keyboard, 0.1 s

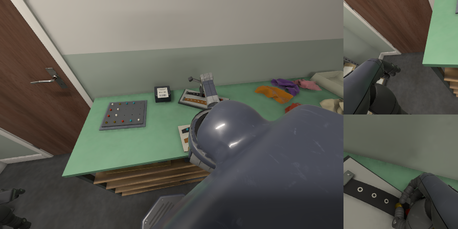R 235 571 725, 0 100 2, 37 -1 93, 2, tips 18 34 106, 18 57 108, 6 45 63, -10 43 56, -22 41 51. L -455 449 20, 0 100 0, 76 0 -65, 96, tips 15 12 123, 21 -106 124, 4 -106 125, -13 -107 122, -28 -104 102. Base. Head -50 48. Camera 598, 0 74 67, 100 0 0

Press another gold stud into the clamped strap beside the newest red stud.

R> r4 w1 x2 thumb -1 -12 7 index -2 11 6 L> w1
